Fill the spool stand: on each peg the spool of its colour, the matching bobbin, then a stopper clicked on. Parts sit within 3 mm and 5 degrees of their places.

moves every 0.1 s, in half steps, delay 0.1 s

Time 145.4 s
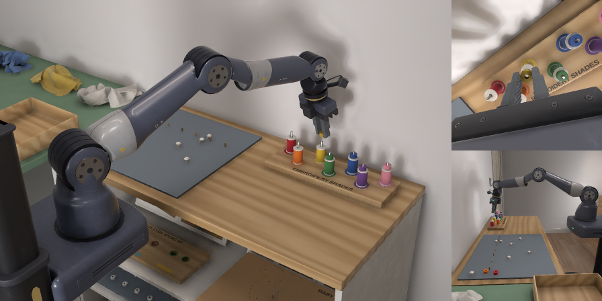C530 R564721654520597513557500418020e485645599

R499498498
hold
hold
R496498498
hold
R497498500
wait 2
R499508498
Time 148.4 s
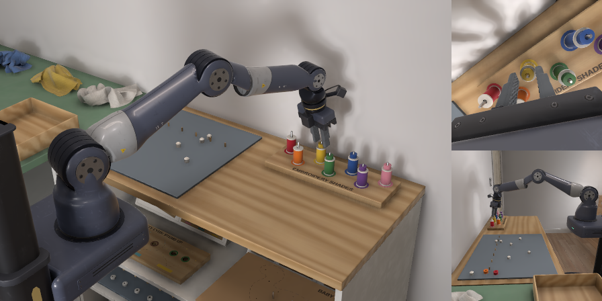C530 R563726655520597514557500418031e485646600

R442466534502490499500
R421476549502486499500
R411484556503484497500
R406490557503482497500
R403494559503482497500
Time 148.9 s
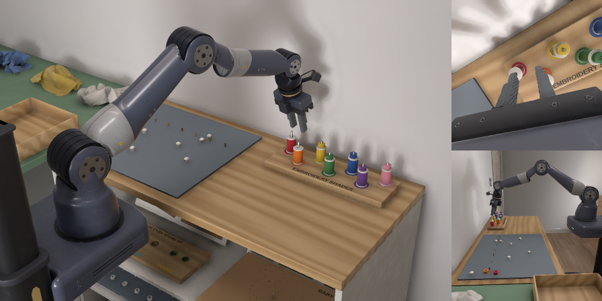C530 R542721668520596518568500426031e473631604

R405498558502482499500
R405500558502482499500
R403502559503482497500
R405504558504482499500
R406504557504482499500
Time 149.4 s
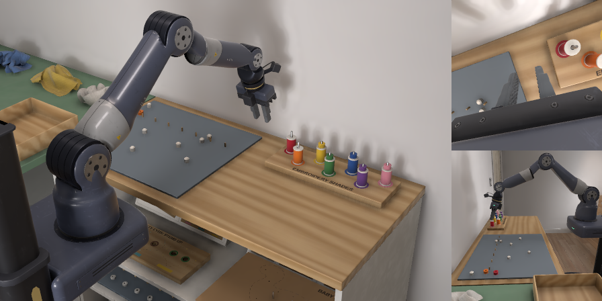C530 R516721684519595524579500438031e461625611

R405506558503482497500
R403508559503482497500
R403508559504480499500
R406508557504482499500
R406510557503482500500
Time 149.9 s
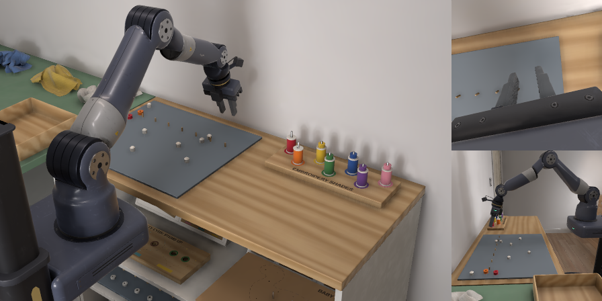C530 R490724699516594530588500453031e449624618

R405510558503482500500
R405512558504482499500
R406512557504482499500
R406512557504482499500
R406514557504482499500
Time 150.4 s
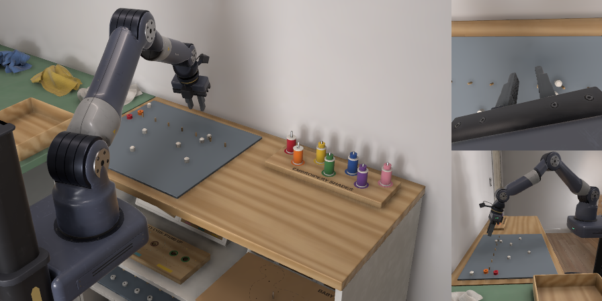C530 R467727714512593534594500467031e440628624

R406512557504482499500
R406514554504482499500
R405516555504482499500
R406518557503482500500
R408520555504484502500
